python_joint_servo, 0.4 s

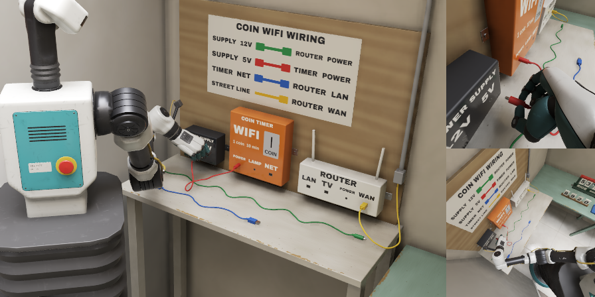R joints 30 9 69 -39 -98 129, 511 -451 89, 37 -32 -87, -64 -77 0, 2, tips 17 34 106, 19 57 109, 6 44 65, -10 42 58, -21 41 53. Torso joints 429. Base. Camera -1336 -146 969, 89 -19 -41, -19 -98 2
arm.servo_j([0.523, 0.160, 1.197, -0.674, -1.717, 2.252])
arm.gripper.move(0.002)
arm.move_thumb(0.017, 0.034, 0.106)
arm.move_index(0.019, 0.057, 0.109)
arm.move_middle(0.006, 0.044, 0.065)
arm.move_ring(-0.010, 0.042, 0.058)
arm.move_little(-0.021, 0.041, 0.053)
torso.move(0.429)
base.move(0.000, 0.000, 0.000)

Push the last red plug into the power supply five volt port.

arm.servo_j([0.576, 0.155, 1.036, -0.675, -1.624, 2.321])
arm.gripper.move(0.000)
arm.move_thumb(0.018, 0.040, 0.103)
arm.move_index(0.019, 0.051, 0.105)
arm.move_middle(0.006, 0.045, 0.064)
arm.move_ring(-0.010, 0.043, 0.056)
arm.move_little(-0.022, 0.042, 0.051)
